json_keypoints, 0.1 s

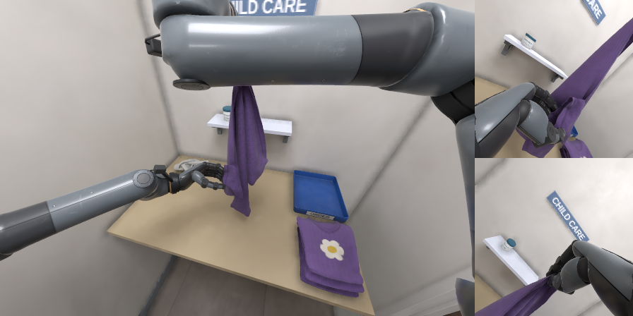R 557 -46 581, 39 -36 -85, 85 -21 48, 0, tips 15 40 124, 24 50 125, 6 51 126, -13 48 121. L 520 14 289, -27 -93 -26, -96 28 -1, 32, tips 17 -22 124, 26 -71 124, 6 -70 125, -15 -70 121. Base. Head -4 36. Camera 138 -6 655, 81 -6 -59, -7 -100 0
{"right": {"points": [509.9, -2.4, 682.7, 548.0, -43.6, 576.2, 565.1, -47.8, 585.8], "thumb": [15.3, 40.4, 123.7], "index": [23.7, 49.5, 124.6], "middle": [5.6, 50.8, 126.3], "ring": [-12.6, 47.6, 121.2]}, "left": {"points": [552.3, 125.8, 319.6, 495.1, 21.7, 288.2, 545.5, 7.1, 288.8], "thumb": [17.1, -21.5, 123.7], "index": [25.8, -71.3, 124.2], "middle": [5.6, -69.7, 124.5], "ring": [-14.6, -69.7, 120.9]}, "base": [0.0, 0.0, 0.000], "head": [-0.070, 0.631]}

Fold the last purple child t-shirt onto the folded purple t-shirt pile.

{"right": {"points": [509.8, -2.3, 682.9, 547.9, -43.6, 576.4, 565.0, -47.7, 586.0], "thumb": [23.3, 81.2, 99.6], "index": [21.8, 24.5, 111.2], "middle": [5.6, 35.0, 117.0], "ring": [-13.1, 47.5, 121.2]}, "left": {"points": [552.3, 125.8, 319.6, 498.7, 20.7, 288.3, 541.8, 8.1, 288.8], "thumb": [17.1, -25.6, 123.7], "index": [25.8, -68.0, 124.2], "middle": [5.6, -64.6, 124.5], "ring": [-14.6, -64.7, 120.9]}, "base": [0.1, 0.0, 0.000], "head": [-0.067, 0.634]}
